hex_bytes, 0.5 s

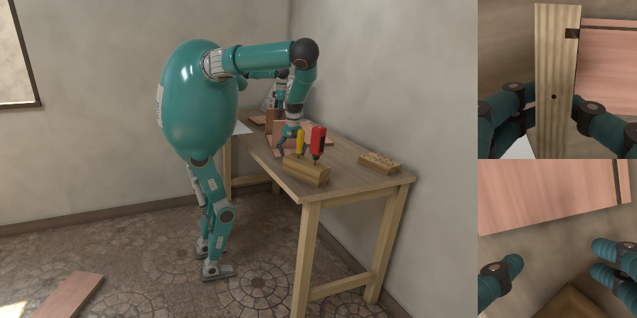R 239 522 1222, 4 99 10, 99 -3 -11, 56, tips 0 -37 145, 12 36 146, -12 36 146. L 224 443 1582, -2 100 4, 5 4 -100, 11, tips 0 13 144, 12 -15 146, -12 -15 146. Base. Camera 1325, 0 41 91, 100 -1 0

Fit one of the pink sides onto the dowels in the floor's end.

8008008008008008008EF80080080080080080080080080080180382681C7F8800F17800A0398080061A92680061A926800800800
